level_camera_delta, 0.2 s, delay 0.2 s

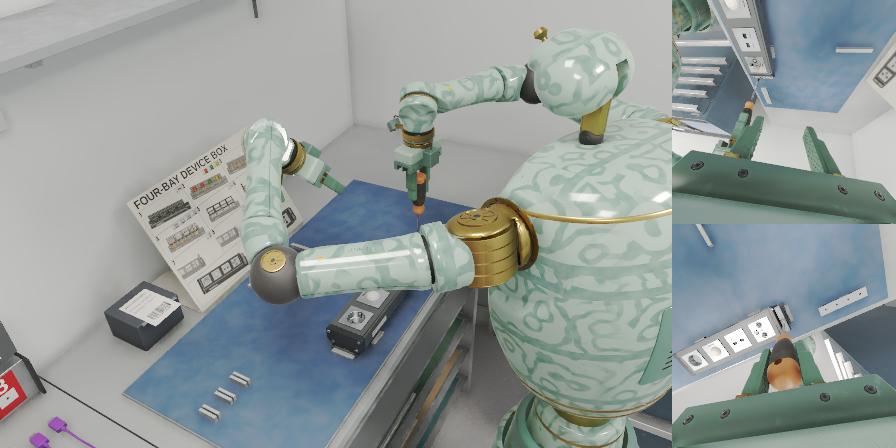R 133 685 1118, 0 100 0, 69 0 72, 33. L -64 619 1064, 50 73 46, -68 0 73, 55. Base. Camera 904, -4 56 83, 100 8 0

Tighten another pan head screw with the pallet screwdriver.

R499499500500394500467 B500500500
